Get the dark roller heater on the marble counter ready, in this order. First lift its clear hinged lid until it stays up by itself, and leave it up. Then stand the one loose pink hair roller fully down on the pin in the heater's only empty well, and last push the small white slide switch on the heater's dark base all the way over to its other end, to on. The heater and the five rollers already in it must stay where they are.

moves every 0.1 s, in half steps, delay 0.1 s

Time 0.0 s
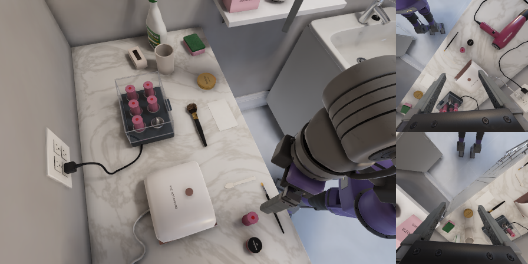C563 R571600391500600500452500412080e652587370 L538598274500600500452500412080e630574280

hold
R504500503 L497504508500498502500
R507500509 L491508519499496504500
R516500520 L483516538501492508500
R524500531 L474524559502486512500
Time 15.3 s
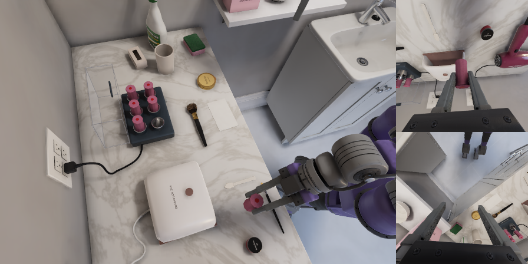C563 R582600404500600500452500412080e666579371 L537638275439577482529500404029e679569282

L427494577500500500500
L427502579
L427504579
L429504577
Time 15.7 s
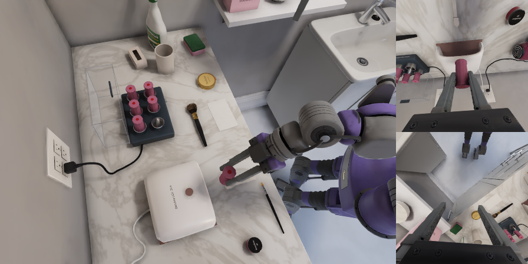C563 R581600404500600500452500412080e666579371 L522636292439577481529500404029e662568281

L427504579
L427504579
L427504577
L429502577
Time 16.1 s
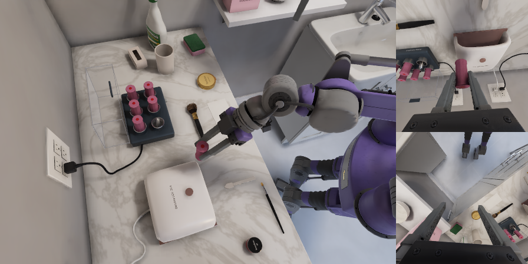C563 R581600404500600500452500412080e666579371 L506637308439577481529500404029e643570286

L429502577
L427504579
L427504579
L427504577
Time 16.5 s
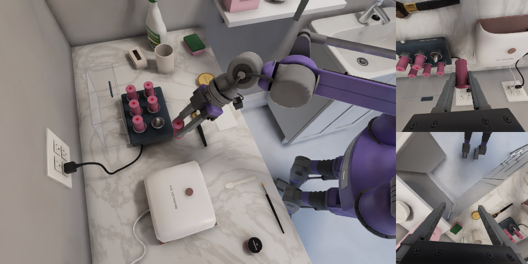C563 R582600404500600500452500412080e666579371 L490638325439577481529500404029e626578294

L430506576
L441512565
L453520550
L472524531
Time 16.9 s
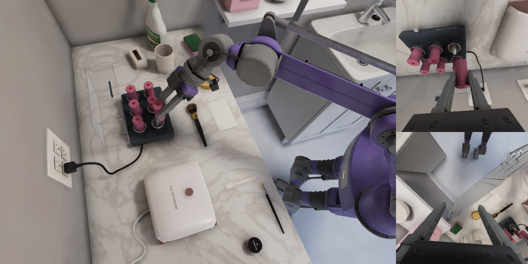C563 R581601404500600500452500412080e666579371 L476640340439577481529500404029e609593305

L488524513
L498516502
L500508500
hold
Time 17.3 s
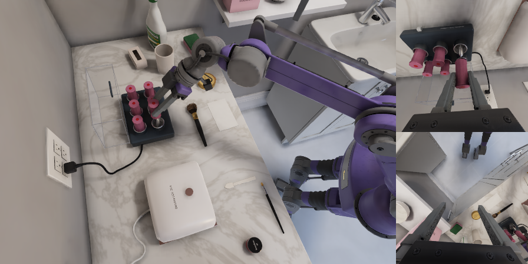C563 R582600404500600500452500412080e666579371 L474644343438577482529500404029e605598308

L500502500
hold
hold
L502508498
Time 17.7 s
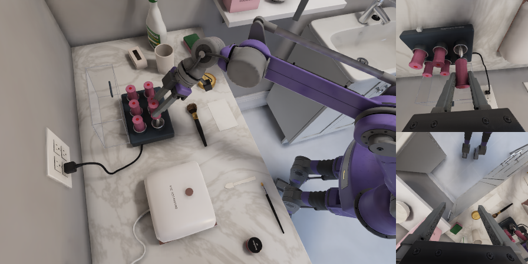C563 R581600404500600500452500412080e666579371 L474645343439577482529500404029e605598308

L502516498
L502522500
L500522500
L500524500
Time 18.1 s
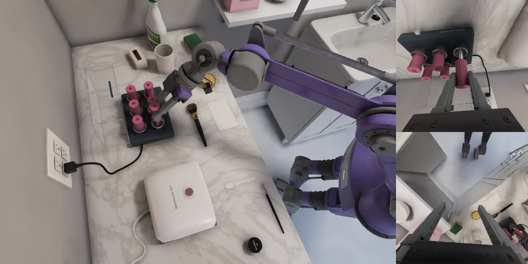C563 R582600404500600500452500412080e666579371 L474648343438577482529500404029e605598307

L500526500
L500532500
L500534500
L500532500
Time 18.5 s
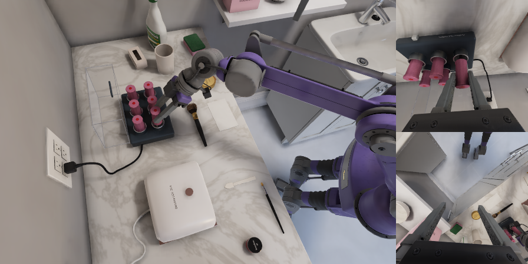C563 R582600404500600500452500412080e666579371 L474654343438577482529500404029e605598307

L500528500
L500522500
L500516500
hold
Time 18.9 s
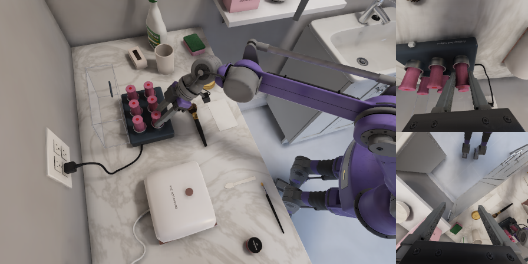C563 R581600404500600500452500412080e666579371 L474660343438577482529500404029e605598308

hold
hold
L500502500500500500514
hold
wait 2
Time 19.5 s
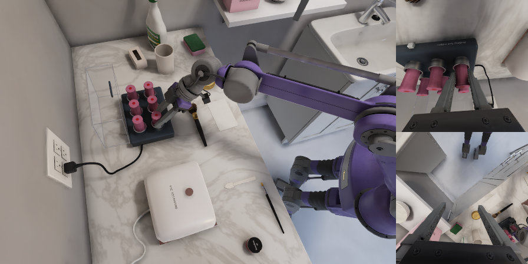C563 R582601404500600500452500412080e666579371 L474660343438577482529500404038e605598308

hold
hold
L504494501
L510488503
L521474507
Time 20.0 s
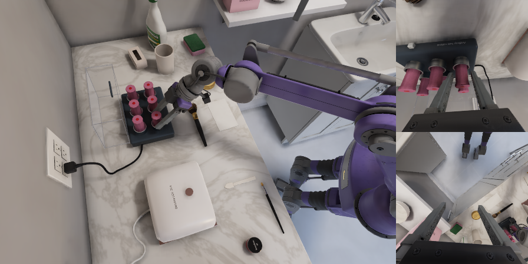C563 R581601404500600500452500412080e666579371 L475660343438577482529500404043e605598308

L533460510
L541454528502498502500
L544462550503492504500
L539478570507488507500
